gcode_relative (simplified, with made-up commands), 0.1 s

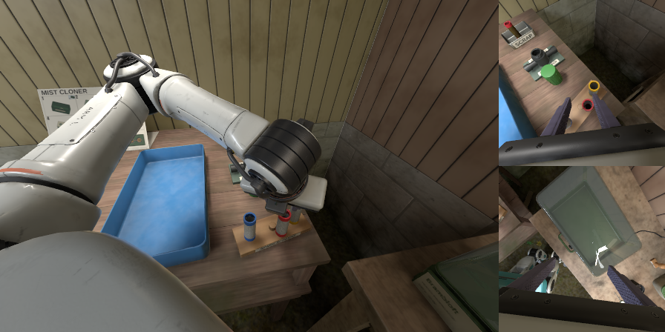R 332 -385 1183, 0 0 -100, 0 -100 0, 128. L 408 141 998, 50 13 -86, 25 -97 0, 52. Base. Head 35 38. Camera 141 49 1322, 64 45 -62, 57 -82 0

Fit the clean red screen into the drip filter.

T2 G91 G1 X-3.2 Y-4.1 Z0.1 A-0.2 B0.2 C-0.1 S52.3
